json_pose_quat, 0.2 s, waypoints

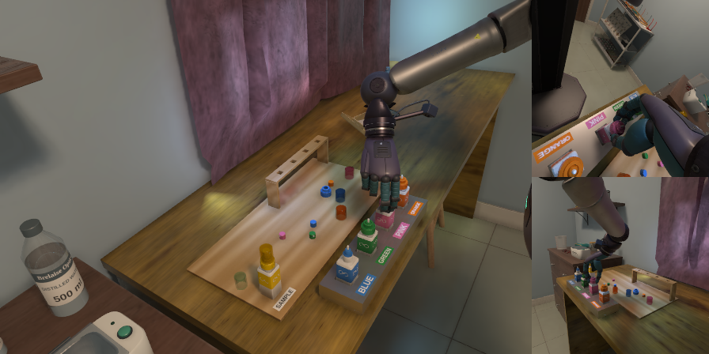R 401 -44 102, 0 0 -100, -48 88 0, 20, tips 15 29 124, 24 64 125, 6 64 125, -10 43 56, -22 42 51. Base. Camera 157 647 635, 54 -65 -54, -81 -59 -9
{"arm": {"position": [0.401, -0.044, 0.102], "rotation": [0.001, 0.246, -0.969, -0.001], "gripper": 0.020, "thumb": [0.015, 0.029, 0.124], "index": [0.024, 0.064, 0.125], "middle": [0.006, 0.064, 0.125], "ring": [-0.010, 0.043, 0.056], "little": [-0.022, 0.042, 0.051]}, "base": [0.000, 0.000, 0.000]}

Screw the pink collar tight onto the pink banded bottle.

{"arm": {"position": [0.401, -0.043, 0.101], "rotation": [0.000, 0.276, -0.961, 0.000], "gripper": 0.019, "thumb": [0.015, 0.027, 0.124], "ring": [-0.010, 0.042, 0.056], "little": [-0.021, 0.042, 0.051]}}
